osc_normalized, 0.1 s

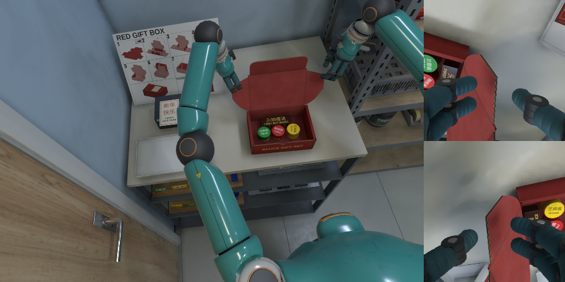R 648 -92 209, 10 27 -96, -97 22 -4, 32, tips 0 -25 145, 12 24 147, -12 24 147. L 657 218 208, 13 -23 -96, 96 27 7, 34, tips 0 26 145, 12 -25 146, -12 -25 146. Base. Camera 42 249 929, 48 7 -87, -8 -99 -12

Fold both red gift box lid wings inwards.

[0.039, 0.003, -0.003, 0.039, -0.037, 0.003, 0.49, 0.000, 0.000, 0.000, 0.000, 0.000, 0.000, 0.000, 0.000, 0.000, 0.025, 0.002, -0.002, -0.008, -0.014, 0.010, 0.45, 0.000, 0.000, 0.000, 0.000, 0.000, 0.000, 0.000, 0.000, 0.000, 0.000, 0.000, 0.000]
